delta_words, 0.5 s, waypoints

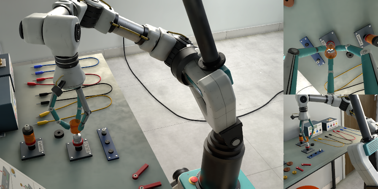R -190 660 790, 0 100 -1, -75 0 66, 27, tips 0 -20 200, 18 10 199, -17 10 200. Camera 766, 0 57 82, 100 0 0

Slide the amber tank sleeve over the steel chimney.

R down 13 away 1 ccw 2 close 15t500505499i495497498m506496498
